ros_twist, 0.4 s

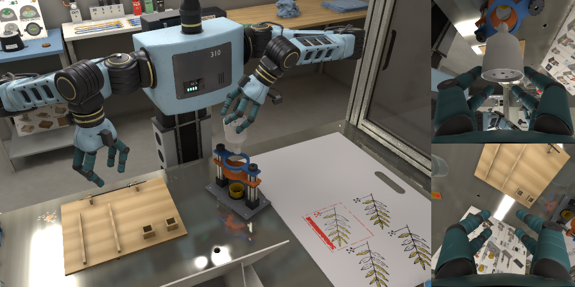R 338 -378 304, 0 0 -100, -40 92 0, 41, tips 19 -28 131, 19 29 131, -19 29 131, -19 -28 131. L 292 -14 300, -20 -58 -79, 95 -32 0, 61, tips 19 38 131, 19 -39 131, -19 -24 130, -19 23 129. Base. Camera 998 -445 794, -72 39 -57, 49 87 -4

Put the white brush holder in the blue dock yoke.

right_twist: {linear: {x: 0.000, y: 0.000, z: 0.000}, angular: {x: 0.00, y: 0.00, z: 0.00}}
right_gripper: {position: 0.040}
right_thumb: {thumb_x: 0.000, thumb_y: 0.000, thumb_z: 0.000}
right_index: {index_x: 0.000, index_y: 0.000, index_z: 0.000}
right_middle: {middle_x: 0.000, middle_y: 0.000, middle_z: 0.000}
right_ring: {ring_x: 0.000, ring_y: 0.000, ring_z: 0.000}
left_twist: {linear: {x: 0.001, y: 0.003, z: -0.065}, angular: {x: -0.06, y: 0.00, z: 0.00}}
left_gripper: {position: 0.046}
left_thumb: {thumb_x: 0.000, thumb_y: 0.000, thumb_z: 0.000}
left_index: {index_x: 0.000, index_y: 0.000, index_z: 0.000}
left_middle: {middle_x: 0.000, middle_y: 0.000, middle_z: 0.000}
left_ring: {ring_x: 0.000, ring_y: 0.000, ring_z: 0.000}
cmd_vel: {linear: {x: 0.000, y: 0.000}, angular: {z: 0.000}}
